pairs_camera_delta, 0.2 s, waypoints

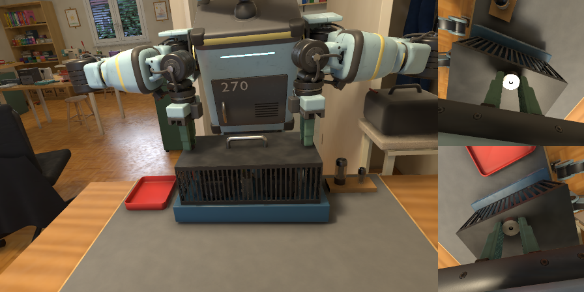R -81 -8 773, 9 91 41, 31 -42 85, 26. L 228 -20 730, 9 91 41, 2 41 -91, 24. Base. Camera 691, -9 -91 -41

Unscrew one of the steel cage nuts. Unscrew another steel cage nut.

R: position x=+0 y=+0 z=+0 rotation rx=-2.7 ry=-26.3 rz=-11.9 grip=-26 | L: position x=+0 y=+0 z=-1 rotation rx=-3.2 ry=-26.2 rz=-12.0 grip=-24 | base forward=+0 left=+0 turn_left=+0.0
